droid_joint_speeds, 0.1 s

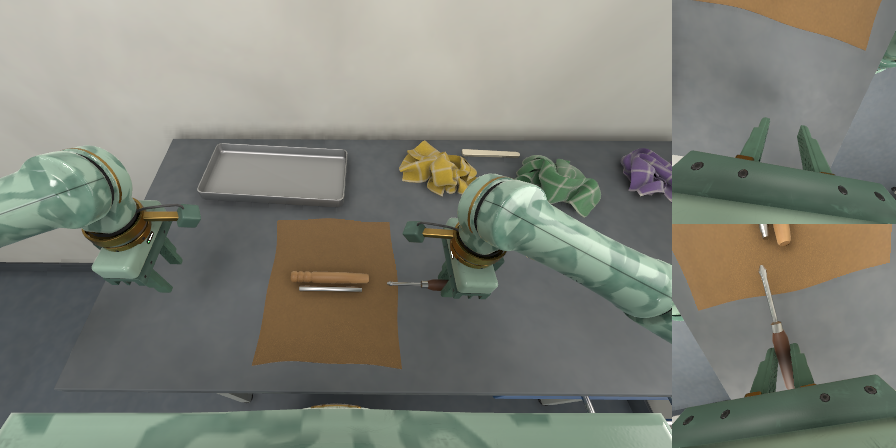R joints 38 43 -54 127 103 -133 26, 336 -192 928, 1 0 -100, 100 -3 1, 19. L joints 53 65 -63 130 106 -111 5, 340 274 965, 0 0 -100, -100 3 0, 40. Torso joints 392. Base. Head 0 55. Camera 120 0 1418, 57 0 -82, 0 -100 0

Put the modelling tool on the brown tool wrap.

[0.09, -0.13, -0.12, -0.03, 0.02, -0.06, 0.15, 0.88, 0.00, 0.00, 0.00, 0.00, 0.00, 0.00, -0.01, 0.64, 0.000, 0.000, 0.000, 0.00, 0.00, 0.00]
